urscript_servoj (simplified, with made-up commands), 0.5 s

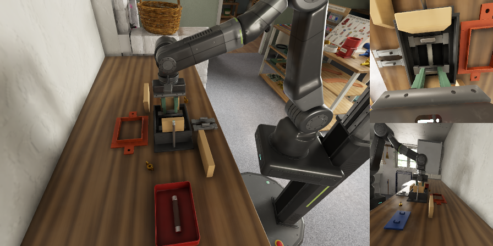R joints -15 34 77 0 69 87, 573 67 68, -2 -1 -100, 95 31 -2, 31. Torso joints 462. Base. Camera 435 614 502, 11 -74 -67, -98 -17 3
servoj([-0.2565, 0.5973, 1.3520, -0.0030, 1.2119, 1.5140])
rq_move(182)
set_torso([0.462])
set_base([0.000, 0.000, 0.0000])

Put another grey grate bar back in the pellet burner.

servoj([-0.2540, 0.5973, 1.3710, 0.0007, 1.1802, 1.5095])
rq_move(205)
set_base([0.000, 0.000, 0.0001])
